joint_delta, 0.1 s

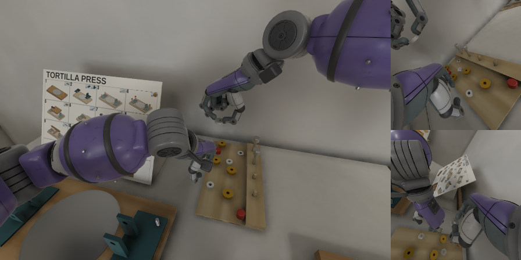R joints 138 21 -105 83 119 -50 -17, 549 56 203, 1 0 -100, 32 95 0, 7, tips 18 31 106, 18 62 108, 6 44 65, -10 42 57. L joints 87 44 -65 122 44 -80 52, 497 83 64, 0 0 -100, -95 31 0, 17, tips 17 -24 106, 17 -69 107, 6 -44 74, -10 -40 66. Torso joints 410. Base. Camera 178 22 446, 78 20 -59, 25 -97 0

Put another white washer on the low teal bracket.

R500500500500500501500496t500502499i500497498m500500500r500500501 L493489492495482504504501t500500500i500500500m500500500r500500500 B500500500
